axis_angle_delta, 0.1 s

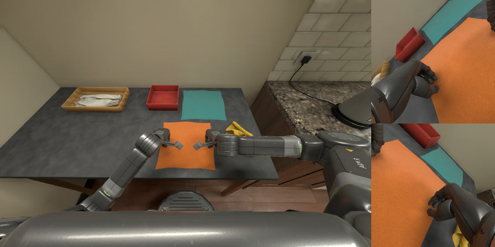R 372 -120 16, 2 0 -100, 99 10 2, 8, tips 14 33 125, 21 56 126, 4 56 126, -13 57 122, -28 59 109. L 376 100 15, 3 0 -100, -99 11 -3, 11, tips 15 -33 125, 21 -60 125, 4 -57 126, -12 -57 122, -28 -58 109. Base. Head 0 53. Camera 65 0 593, 61 0 -80, 0 -100 0

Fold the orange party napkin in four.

right position: 0.0 -0.1 -0.2; rotation: -0.48 -0.85 -0.23 0.2; gripper: 0.0; thumb: 0.1 0.6 0.0; index: 0.0 -0.7 -0.1; middle: 0.0 -0.6 0.0; ring: 0.0 -0.5 0.0; little: 0.0 -0.5 0.0
left position: 0.0 0.0 -0.2; rotation: 0.97 -0.24 0.08 0.1; gripper: 0.2; thumb: 0.0 -0.5 0.0; index: 0.0 0.4 0.0; middle: 0.0 0.5 0.0; ring: 0.0 0.6 0.0; little: 0.0 0.5 0.0
